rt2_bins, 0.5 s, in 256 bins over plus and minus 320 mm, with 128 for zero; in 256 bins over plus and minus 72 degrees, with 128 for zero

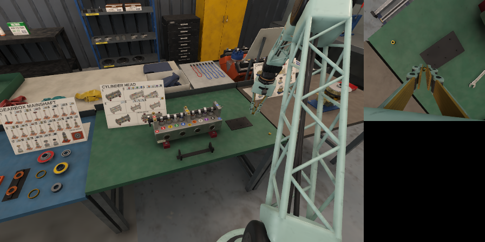R 760 -537 899, 1 -1 -100, 68 74 0, 12. Base. Head -16 43. Camera 60 187 1621, 70 -20 -68, -28 -96 0

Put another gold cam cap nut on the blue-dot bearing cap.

0 128 155 146 128 128 203 255 128 128 128 128 128
